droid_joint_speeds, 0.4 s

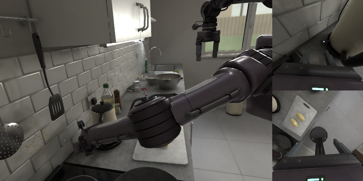R joints 146 12 -102 98 -84 54 173, 376 3 1358, 0 0 -100, 0 -100 0, 110. L joints 27 79 -55 69 -13 11 -101, 567 611 981, 76 0 -66, -3 -100 -3, 49. Torso joints 868. Camera -125 695 1483, 82 -46 -33, -51 -86 -7

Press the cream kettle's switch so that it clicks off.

[0.00, 0.00, 0.00, 0.00, 0.00, 0.00, 0.00, 0.00, 0.21, -0.37, -0.04, -0.49, -0.12, 0.09, -0.26, 0.55, 0.000]
